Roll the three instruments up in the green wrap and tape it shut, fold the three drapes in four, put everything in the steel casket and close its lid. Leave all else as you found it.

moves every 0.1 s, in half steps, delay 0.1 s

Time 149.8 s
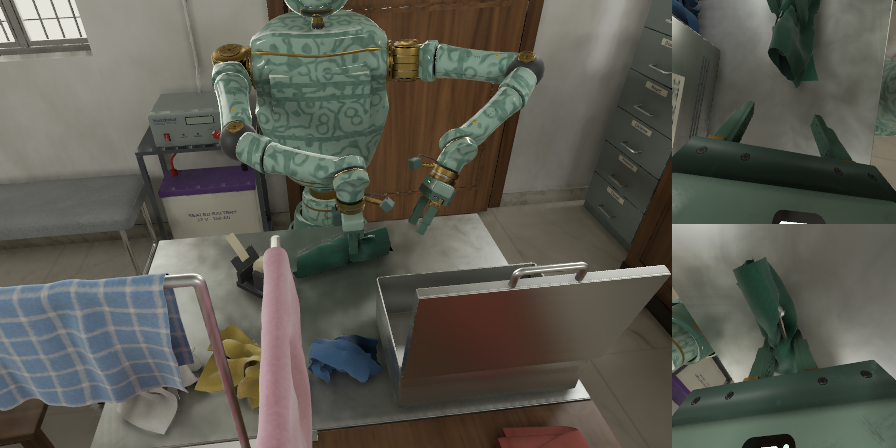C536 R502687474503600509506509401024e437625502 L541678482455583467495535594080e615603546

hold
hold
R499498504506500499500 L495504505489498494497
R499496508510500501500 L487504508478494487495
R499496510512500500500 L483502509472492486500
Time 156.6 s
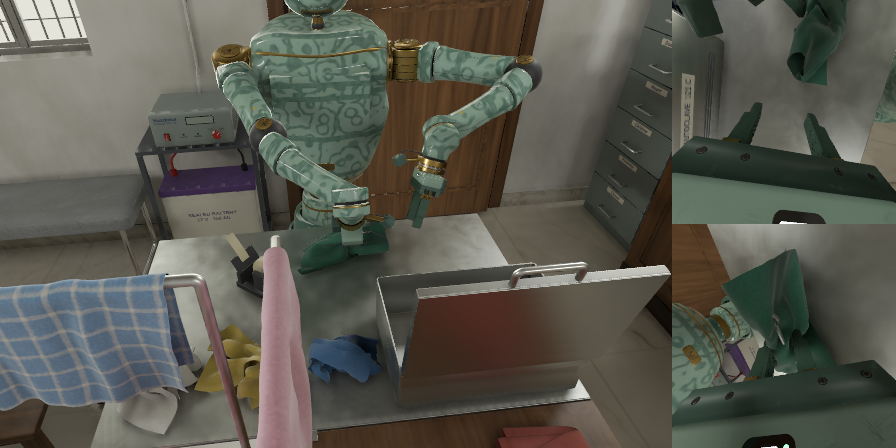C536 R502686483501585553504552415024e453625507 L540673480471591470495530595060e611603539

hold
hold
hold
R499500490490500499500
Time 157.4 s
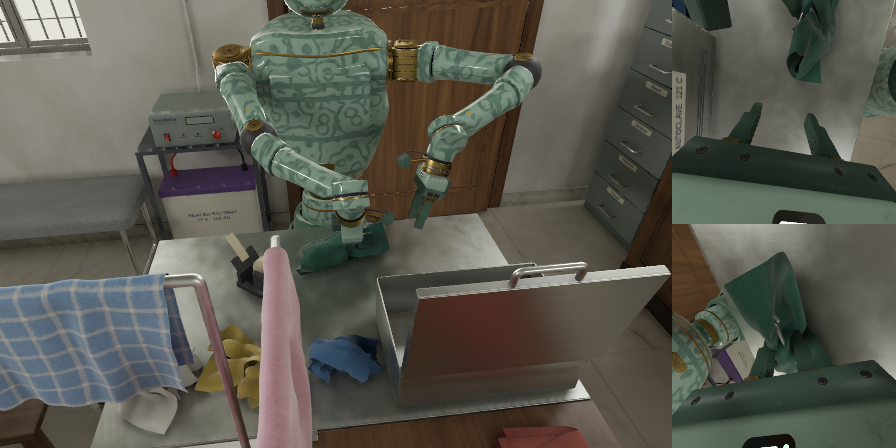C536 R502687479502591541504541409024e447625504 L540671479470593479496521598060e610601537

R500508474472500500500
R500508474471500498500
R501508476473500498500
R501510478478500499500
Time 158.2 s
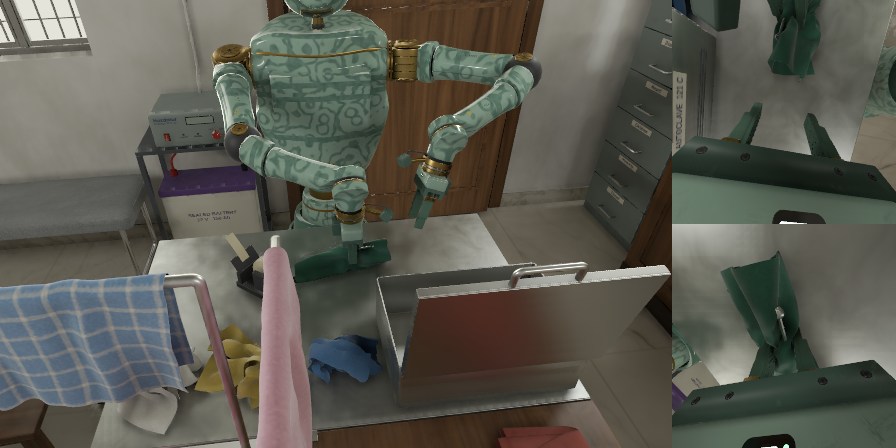C536 R502691469503600507504507400024e439627502 L540671479470593479496521598060e610601537

R499502496496500499500
R498502500498500500492
R498502500500500500492
R498506500500500500494
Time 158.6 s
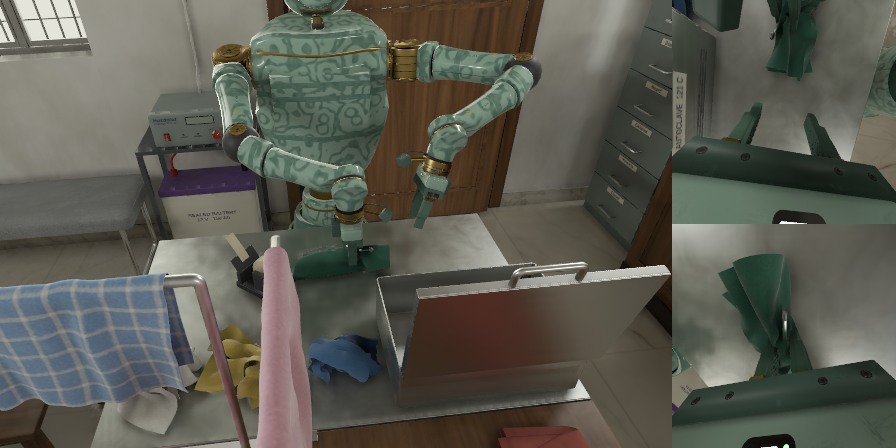C536 R502692467504600500504500400015e438627502 L540671479470593479496521598060e610601537

R500506500500500500494
R498506502500500500494
hold
hold
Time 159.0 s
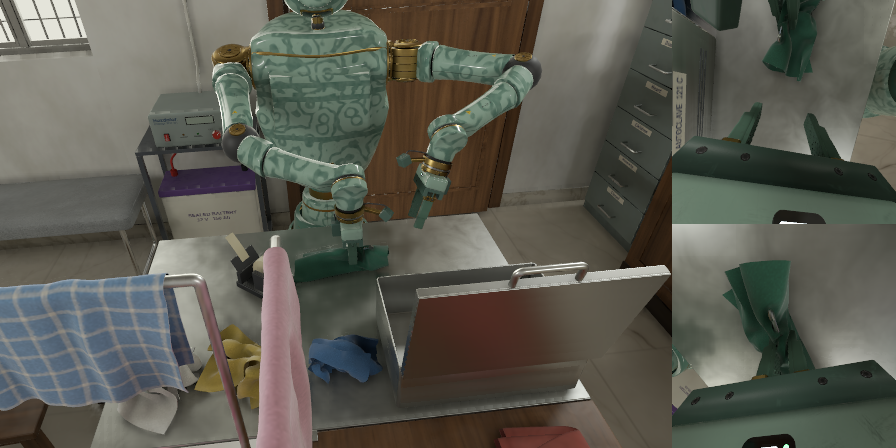C536 R502691467504600500504500400011e437627502 L540671479470593479496521598060e610601537

hold
R500508500
R500512500
R498514498
R498500502
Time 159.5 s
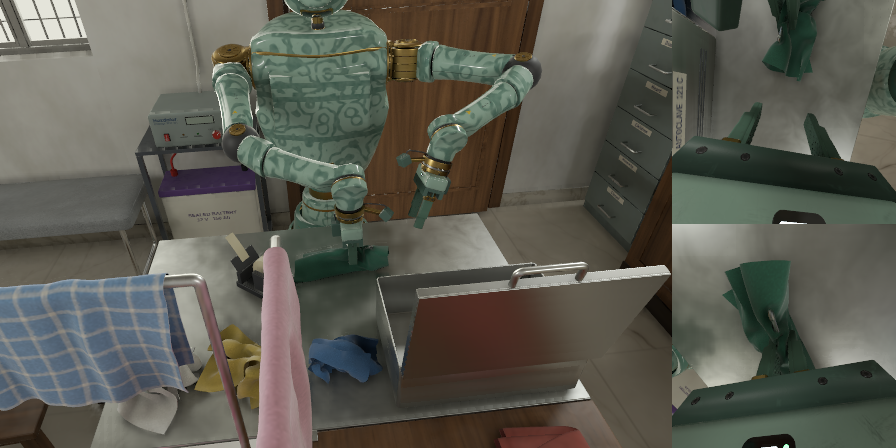C536 R502691467504600500504500400011e438627502 L540671479470593479496521598060e610601537

hold
hold
R500500502
hold
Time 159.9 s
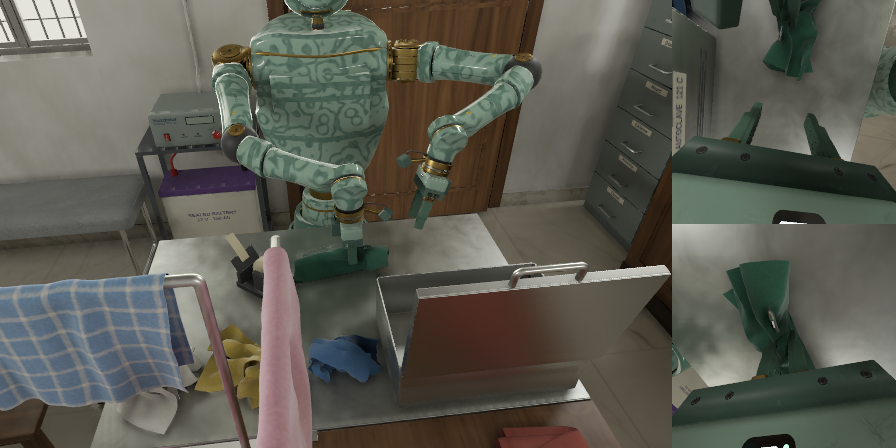C536 R502691467504600500504500400011e437627502 L540671479470593479496521598060e610601537

hold
hold
R500498500
hold
hold
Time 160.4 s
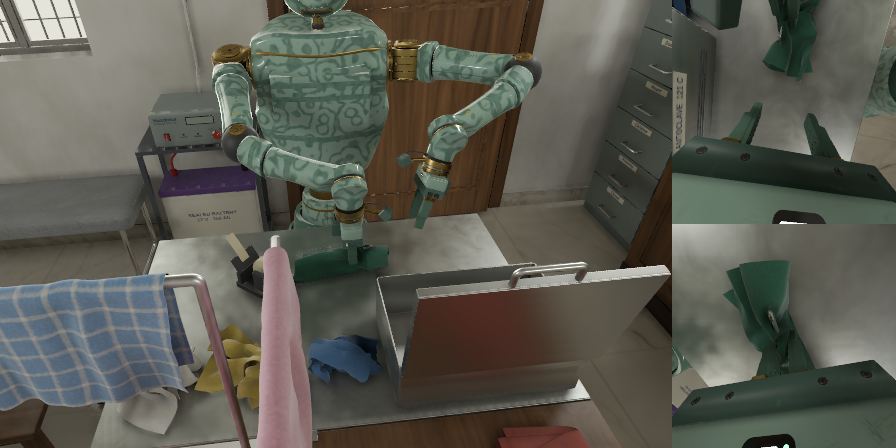C536 R502691467504600500504500400011e437627502 L540671479470593479496521598060e610601537

hold
R500500502500500500510
hold
R500500500500500500514
hold
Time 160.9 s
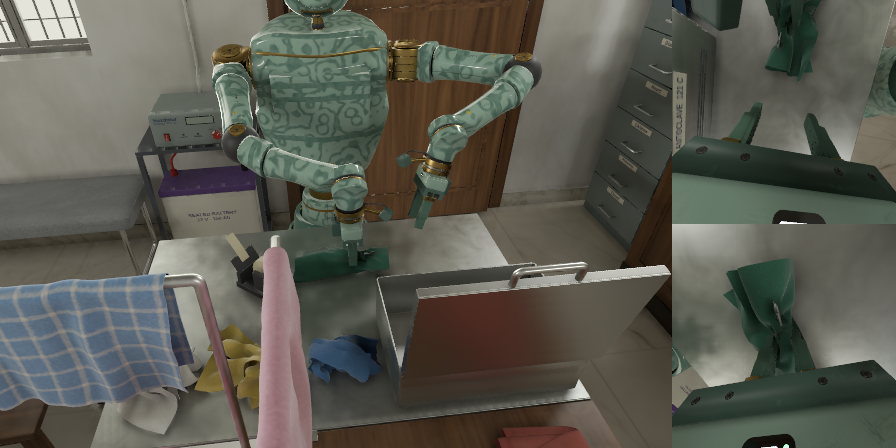C536 R502691467504600500504500400028e438627502 L540671479470593479496521598060e610601537

R498498502500500500514
hold
hold
R500500500
R500492500
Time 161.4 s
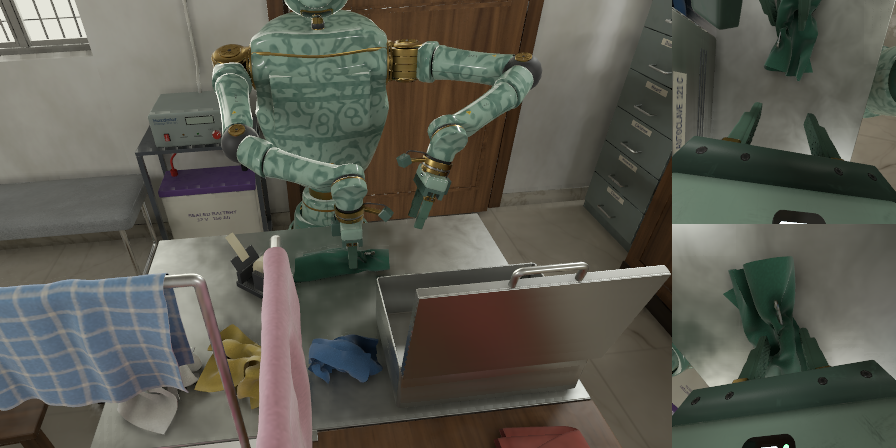C536 R502691467504600500504500400042e437627502 L540671479470593479496521598060e610601537

R498476502
R494460503500500500504
R494456503
R486456500501500496510
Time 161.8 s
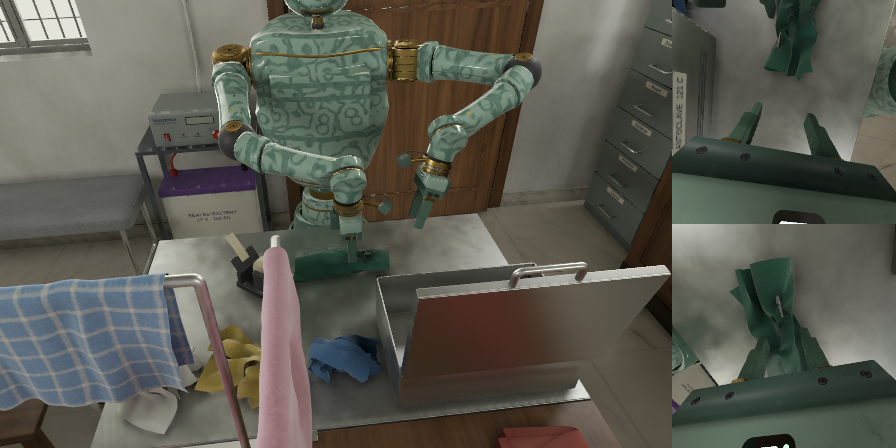C536 R502687467504600500504500400043e436624501 L540671479470593479496521598060e610601537

R462458501502500486500
R442460504501500476507
R434462506502500471500
R444468504502500475500
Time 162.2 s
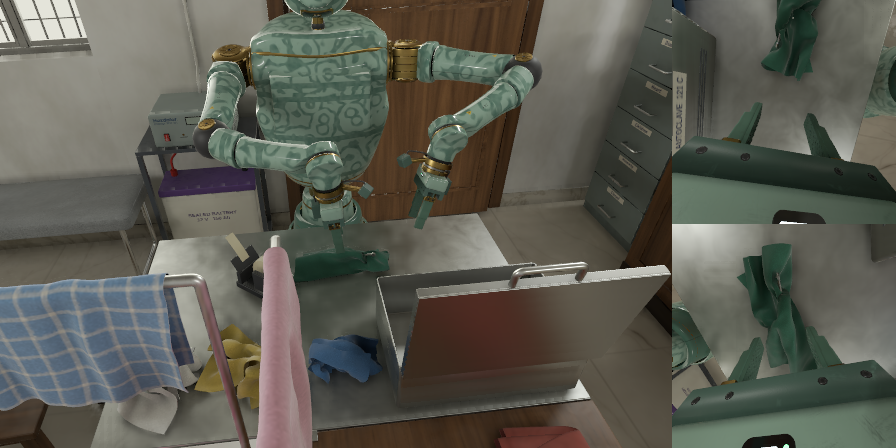C536 R493676468517599500504499400060e422622500 L540671479470593479496521598060e610601537

R472482504502500486500
hold
R500500500
hold
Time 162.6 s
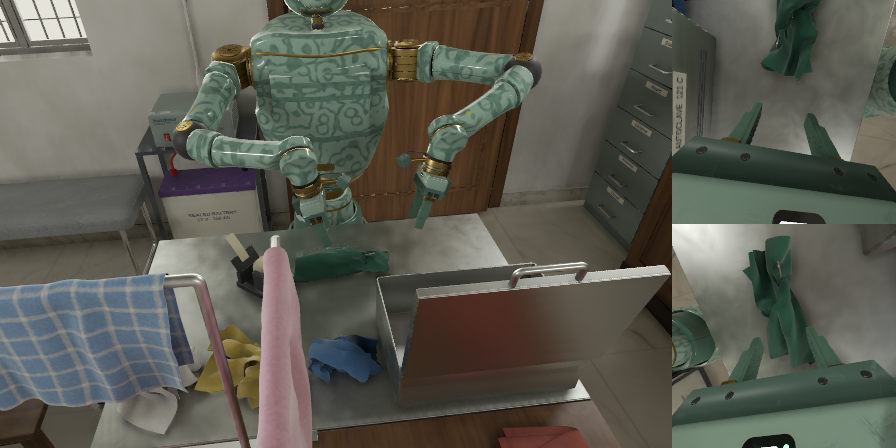C536 R487673468526597501504500400060e409623501 L540671479470593479496521598060e610601537

R489496506501500504500 L488502504503500495500
R464488515500500512500 L465510511510498484500
R443480522499498520500 L446516518514496474500
R433476526501498522500 L436518521516496469500
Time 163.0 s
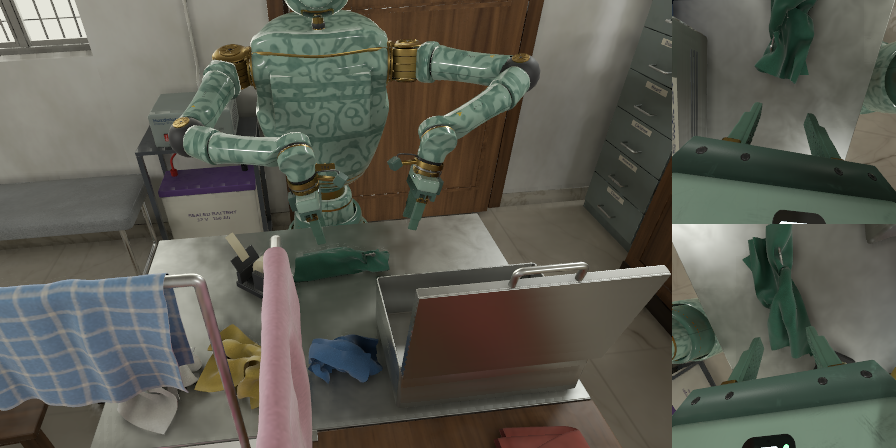C536 R482671470520598501504500400060e407621501 L535673481477596483496516599060e607600532

R443480522501500520500 L446514518514496474500
R469488513 L473508510
L494500503
hold
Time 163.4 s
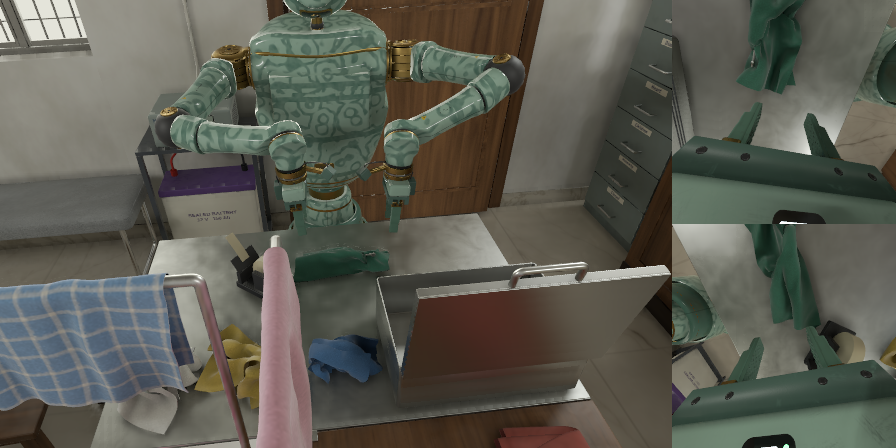C536 R473668474509600501504500400060e402615501 L526676483492599491496509600060e593596518

R500500502 L500498500500500500500
L496508499500500500484
L490530489
L485548482500500500484
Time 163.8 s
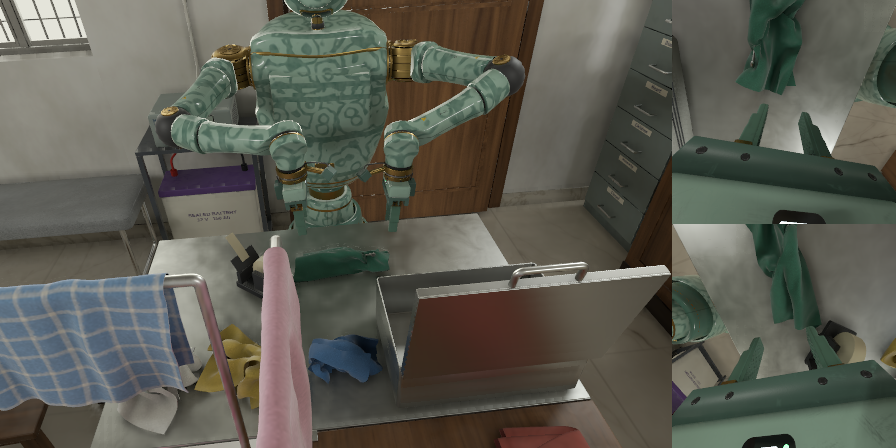C536 R473668474509600501504501400060e402615501 L526677483492599491496509600044e592597518

L483554480
L486550484
L493538493
L498526498
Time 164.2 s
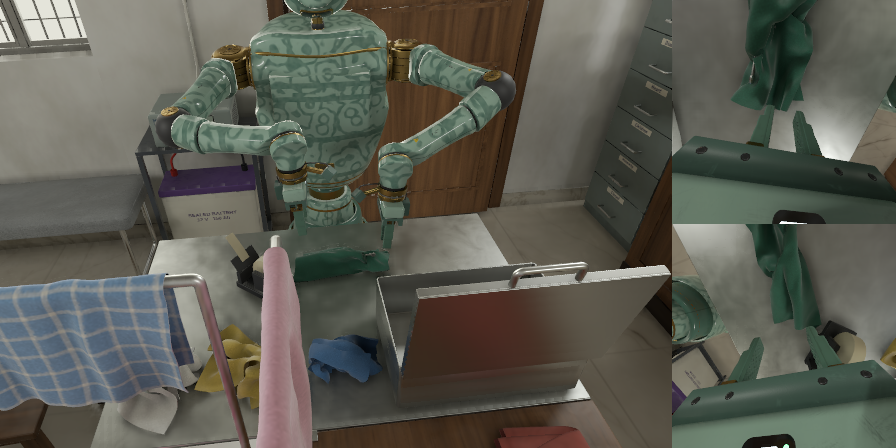C536 R473668474509600501504501400060e402615501 L523688479492599491496508600028e587604514

L500522500
L498524502
L498524502
L500520502
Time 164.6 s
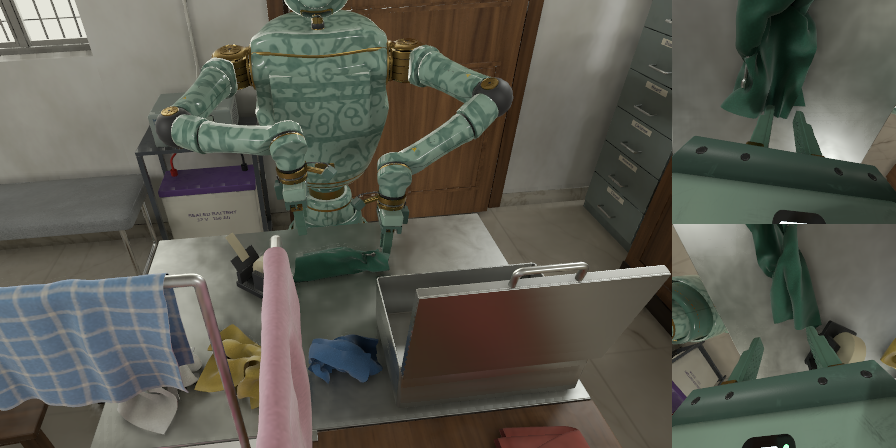C536 R473668474509600501504501400060e402615501 L522694479492599491496509600028e586607513

hold
hold
L500498500500500500494
hold
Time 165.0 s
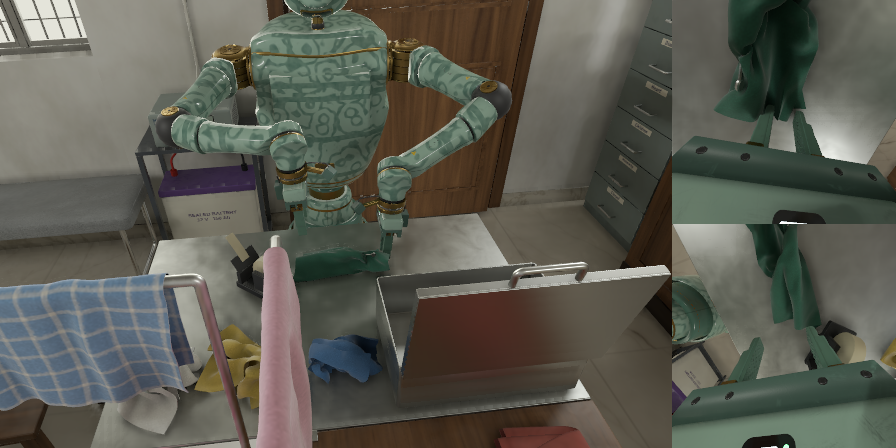C536 R473668474509600501504501400060e402615501 L522696479492599491496509600028e586609513

hold
hold
L500500502500500500494
hold
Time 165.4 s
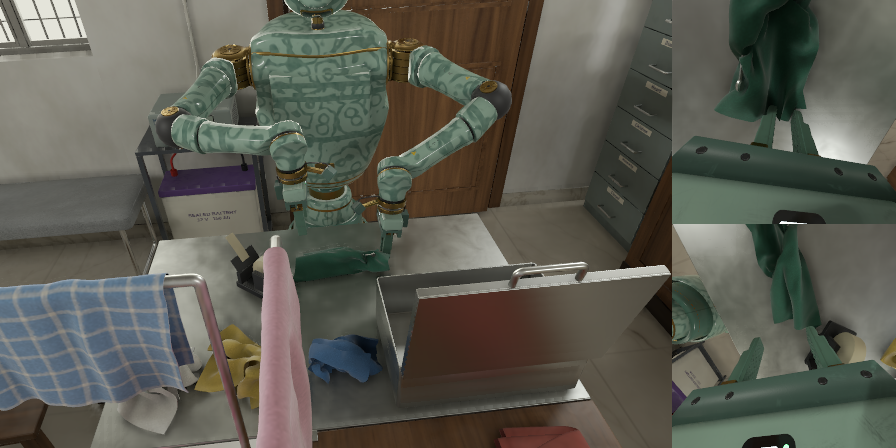C536 R473668474509600501504501400060e402615501 L522696479492599491496509600015e586609513

L500500500500500500494
hold
hold
L498498502500500500495
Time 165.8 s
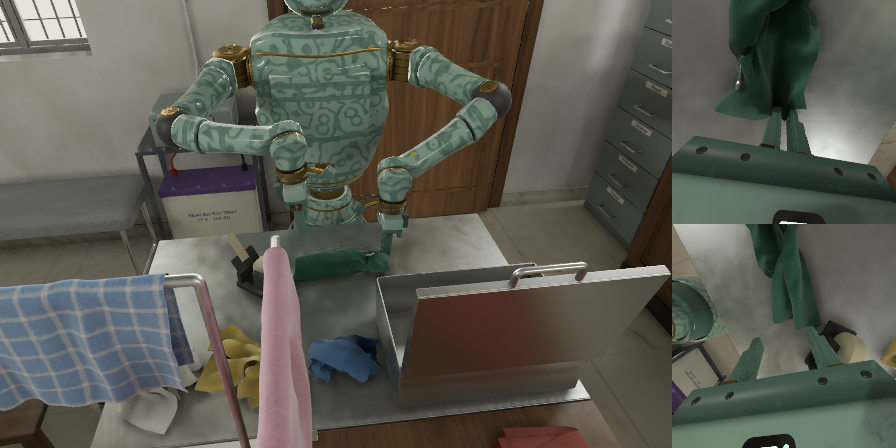C536 R473668474509600501504501400060e402615501 L522696479492599491496509600009e586609513

L500498502500500500495
hold
hold
hold
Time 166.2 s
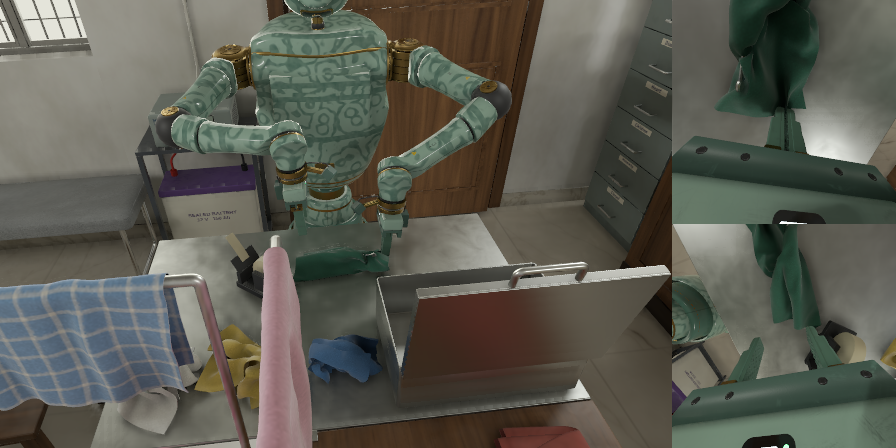C536 R473668474509600501504501400060e402615501 L523696479492599491496508600002e586609513

hold
hold
hold
hold
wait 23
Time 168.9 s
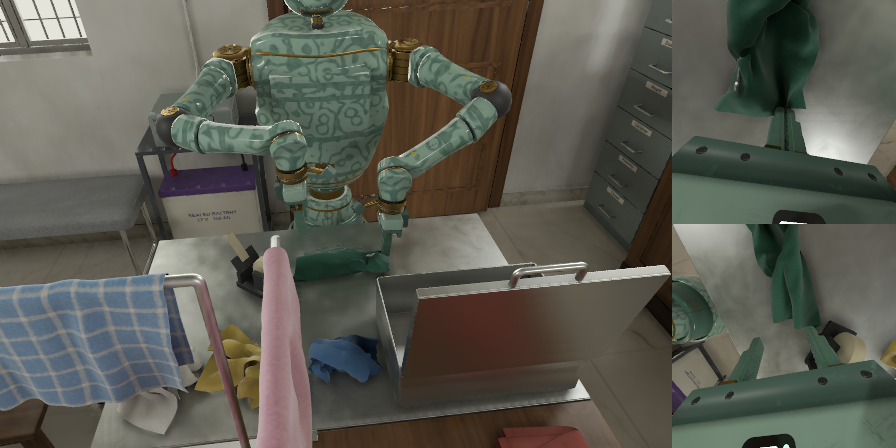C536 R473668474509600501504501400060e402615501 L523696479492599491496508600002e586609513

hold
hold
hold
hold
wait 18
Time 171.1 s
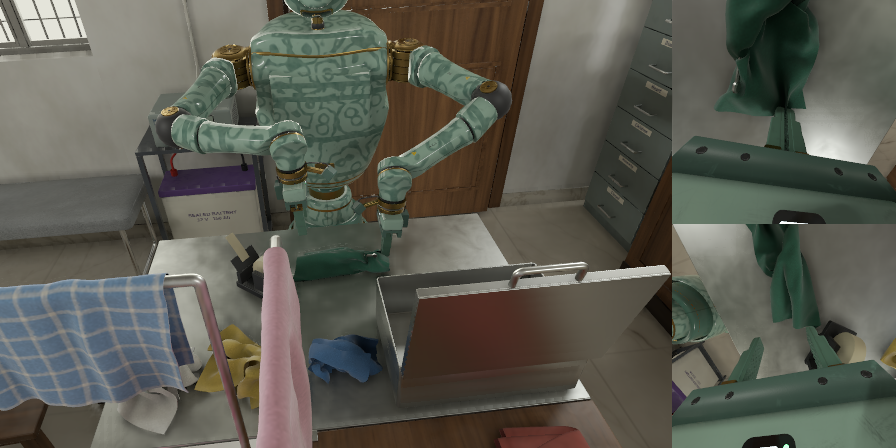C536 R473668474509600501504501400060e402615501 L523696479492599491496508600002e586609513

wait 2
L503486495e502486500
L509472491e507478503
L511466490e509478505
L509466491
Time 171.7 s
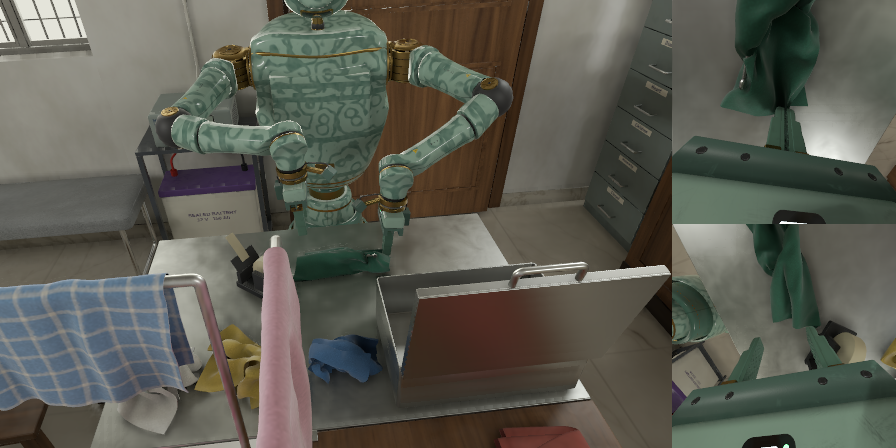C536 R473668474509600501504501400060e402615501 L523694478492599491496509600002e586607513

L511466490500498500500
L510466488
L514474482498500500500
L515480476494500501500
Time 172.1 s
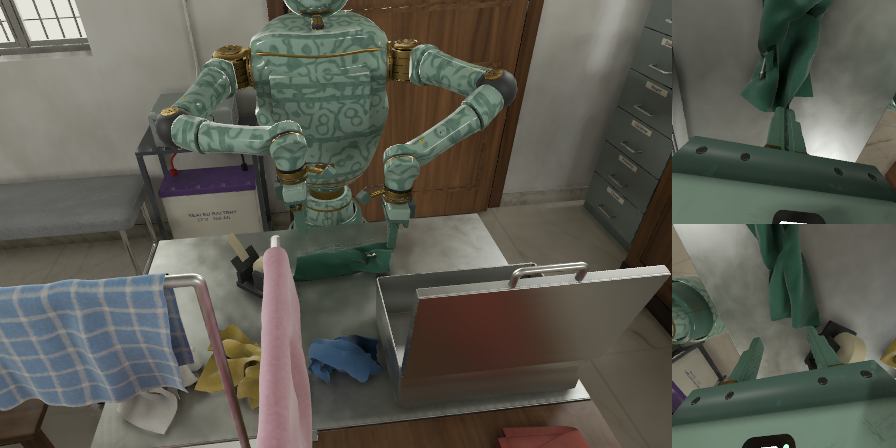C536 R473668474509600501504501400060e402615501 L526686475492599491495509600002e588603514

L514482474494500499500
L514482474494500499500
L514482474494500499500
L516482473494500501500
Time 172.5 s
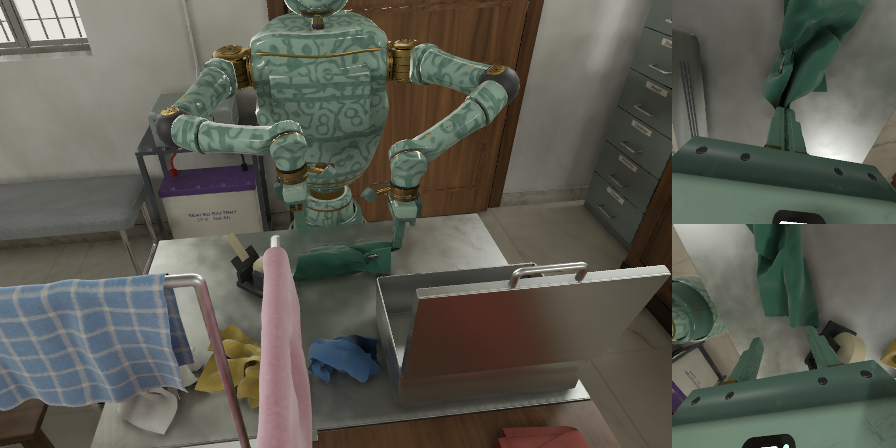C536 R473668474509600501504501400060e402615501 L529682470492599488495512599002e590601515

L516482471494500501500
L514482474494500499500
L508488485
hold
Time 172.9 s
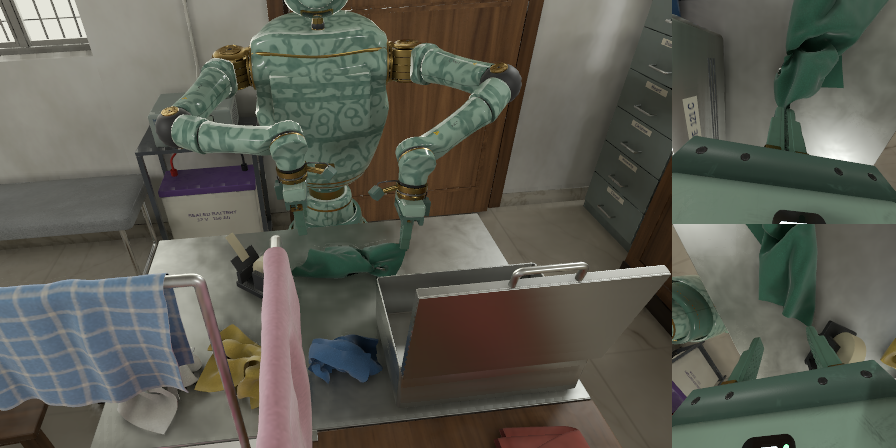C536 R473668474509600501504501400060e402615501 L532679464492598483495516599002e591600516

hold
hold
hold
hold
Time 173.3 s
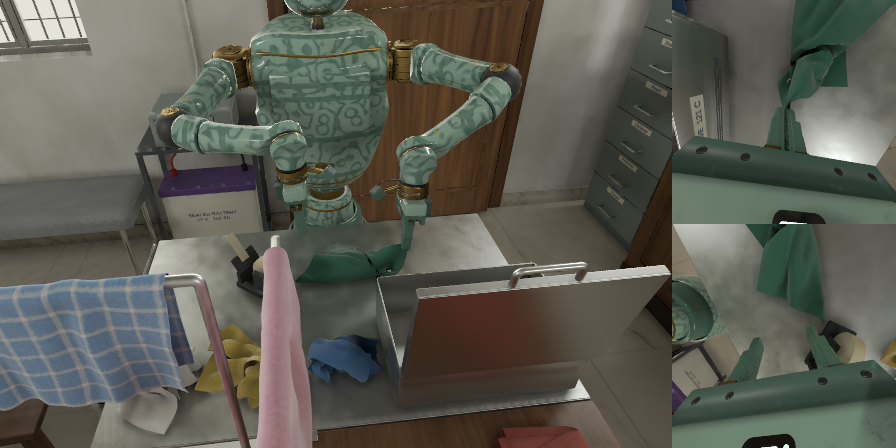C536 R473668474509600501504501400060e402615501 L533678463492598482495517598002e591600516

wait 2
L511500492
L522500485498500500500
L526500484
L526500484498500500500
